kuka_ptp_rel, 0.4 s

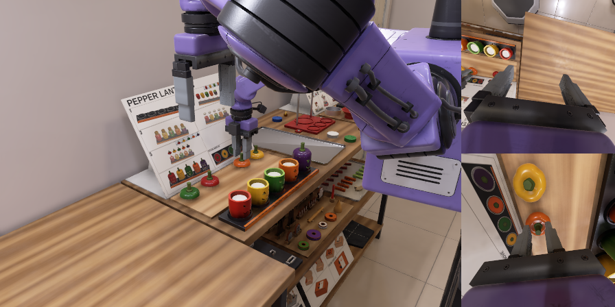R joints 98 30 59 82 -56 -76 -14, 560 -169 849, -1 0 -100, -99 14 1, 29. L joints 162 61 44 120 -16 -115 78, 383 259 1153, 0 0 -100, 13 99 0, 94. Torso joints 759. Base. Camera 31 760 1341, 48 -77 -42, -86 -52 -2

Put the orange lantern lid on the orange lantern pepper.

R: PTP_REL {A1 -0.53, A2 0.40, A3 1.00, A4 0.01, A5 -0.42, A6 -0.81, A7 0.32}
L: PTP_REL {A1 0.08, A2 -0.12, A3 0.03, A4 -0.18, A5 0.22, A6 -0.14, A7 0.00}
SET_torso({t1 -1.3})
